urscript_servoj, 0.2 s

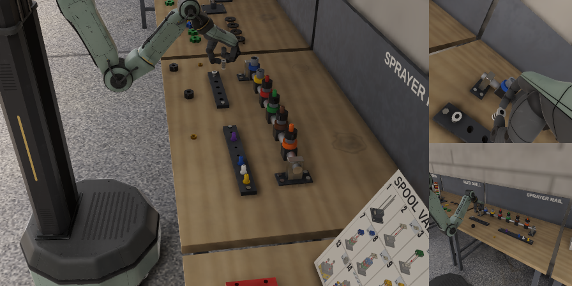R joints -10 12 125 -1 -100 2, 576 104 898, 1 0 -100, 99 13 1, 6, tips 22 37 129, 24 71 131, 8 53 76, -13 51 68. Torso joints 580. Base. Camera 501 -1509 1685, 2 82 -58, 100 -3 -1
servoj([-0.1778, 0.2050, 2.1847, -0.0248, -1.7374, 0.0344])
rq_move(241)
set_thumb([0.022, 0.037, 0.129])
set_index([0.024, 0.071, 0.131])
set_middle([0.008, 0.053, 0.076])
set_ring([-0.013, 0.051, 0.068])
set_torso([0.580])
set_base([0.000, 0.000, 0.0000])

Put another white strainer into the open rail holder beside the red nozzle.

servoj([-0.1088, 0.3121, 2.1192, 0.0066, -1.7875, -0.0023])
rq_move(255)
set_thumb([0.023, 0.042, 0.127])
set_index([0.025, 0.066, 0.128])
set_middle([0.008, 0.053, 0.077])
